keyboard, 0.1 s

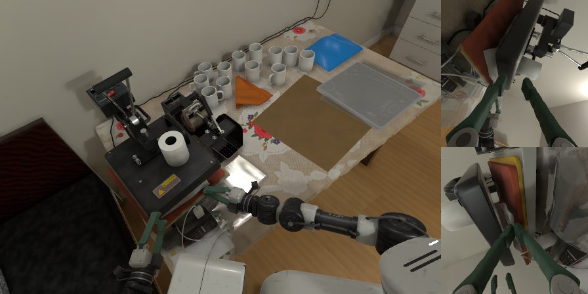R -143 885 448, -85 27 44, 19 96 -22, 0. L -288 799 308, 8 18 98, -17 -97 19, 33. Camera 1779, -9 80 59, 99 11 0

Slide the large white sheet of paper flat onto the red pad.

R> a2 w2 L> a4 r14 w8
